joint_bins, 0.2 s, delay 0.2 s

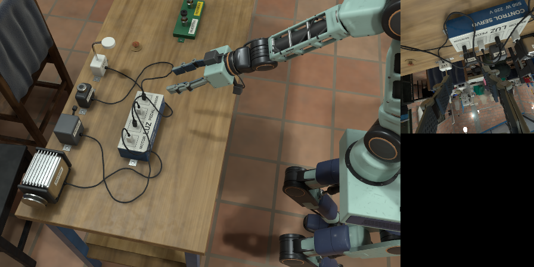R joints 32 12 15 126 -39 -17 27, 613 -122 191, 83 -3 -55, 4 100 0, 59. Torso joints 242. Base. Camera 412 605 1107, 10 -52 -85, -99 -17 -1

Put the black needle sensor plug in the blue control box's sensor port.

128 127 128 128 126 128 130 111 128 128 128 128
